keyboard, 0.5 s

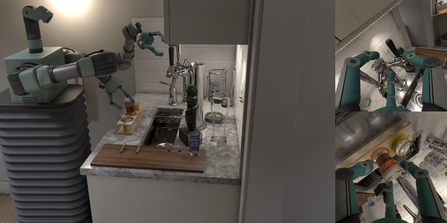R -217 536 1529, 56 79 24, 72 -61 34, 67, tips 0 -53 147, 32 15 153, -33 14 153. L -47 274 1526, 65 21 -73, -75 0 -66, 59, tips 0 38 146, 33 -19 146, -32 -18 147. Base. Camera 678, -1 37 93, 100 2 0

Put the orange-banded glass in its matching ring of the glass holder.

R> f35 x15
